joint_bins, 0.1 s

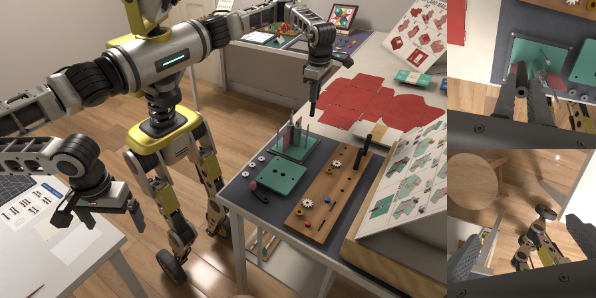R joints 135 92 -134 130 -91 92 -90, 300 -358 196, 0 0 -100, -79 -62 0, 110. L joints 106 82 -106 118 -89 89 -138, 357 368 201, 1 1 -100, 12 -99 0, 15. Torso joints 451. Base. Camera 763 -420 715, -57 50 -65, 71 70 -8

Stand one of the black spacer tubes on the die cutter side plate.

128 128 128 128 128 128 128 255 130 143 133 144 130 136 130 0 128 128 128 128
